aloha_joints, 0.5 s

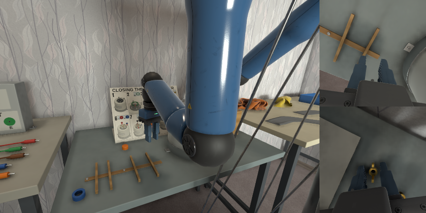R joints -5 39 33 13 -56 -37, 689 -117 17, 27 21 -94, 60 -80 -1, 28. L joints 2 -12 124 0 -112 16, 348 223 110, 0 0 -100, 31 -95 0, 26. Torso joints 670. Base. Camera -169 406 394, 89 -37 -27, -38 -93 2
[0.030, -0.214, 2.160, 0.003, -1.947, 0.285, 0.28, -0.094, 0.687, 0.582, 0.219, -0.982, -0.639, 0.30, 0.670, 0.000, 0.000, 0.000]

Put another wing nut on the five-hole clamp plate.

[0.029, -0.215, 2.160, 0.003, -1.946, 0.285, 0.28, -0.094, 0.686, 0.583, 0.220, -0.982, -0.639, 0.08, 0.670, 0.000, 0.000, 0.000]
